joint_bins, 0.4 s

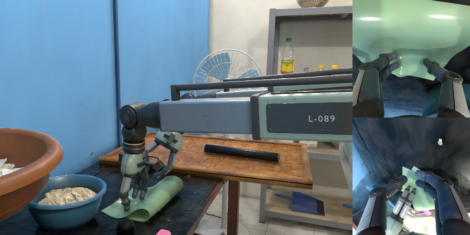R joints 5 83 141 31 -66 144, 692 -108 54, 35 44 -82, -82 -27 -50, 15, tips 0 -17 145, 12 16 146, -12 16 146. L joints -11 84 206 3 -79 -78, 683 34 20, 9 -8 -99, -2 100 -8, 51, tips 0 34 146, 12 -35 147, -12 -33 147. Torso joints 563. Camera 256 807 415, 35 -92 -18, -93 -36 0

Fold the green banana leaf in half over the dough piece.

128 128 128 128 128 128 31 128 128 128 128 128 128 128 128 128 139 128 132 157 127 147 102 128 128 128 128 131 128 128 128 128 128
